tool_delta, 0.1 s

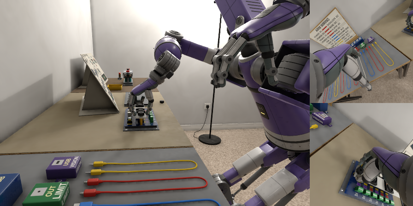R -52 247 767, 0 100 0, -100 0 -4, 33, tips 15 23 124, 24 71 125, 6 71 125, -10 40 66. L 178 58 395, 0 100 0, 99 0 11, 96, tips 15 12 123, 21 -106 124, 4 -106 125, -13 -107 122. Base. Camera 317, 0 26 96, 100 -1 0

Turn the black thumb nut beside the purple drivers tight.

R499501500501500449493t500504500i500496500m500495500r500500500 L500500500500500500500t500500500m500500500 B500500500
